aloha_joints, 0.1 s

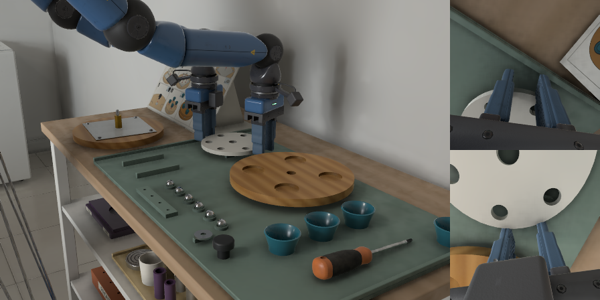R joints 1 36 48 0 -84 -113, 632 -227 34, 0 0 -100, 93 38 0, 31. L joints -30 38 43 0 -81 -37, 568 -64 32, 0 0 -100, 92 39 0, 29. Torso joints 818. Base. Camera -38 -1135 429, 50 80 -34, 85 -53 0
[-0.519, 0.672, 0.743, 0.002, -1.416, -0.650, 0.31, 0.020, 0.622, 0.839, -0.001, -1.462, -1.978, 0.33, 0.818, 0.000, 0.000, 0.000]

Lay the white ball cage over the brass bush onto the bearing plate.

[-0.524, 0.680, 0.731, 0.015, -1.399, -0.659, 0.31, 0.015, 0.624, 0.832, 0.015, -1.463, -1.972, 0.32, 0.818, 0.000, 0.000, 0.000]
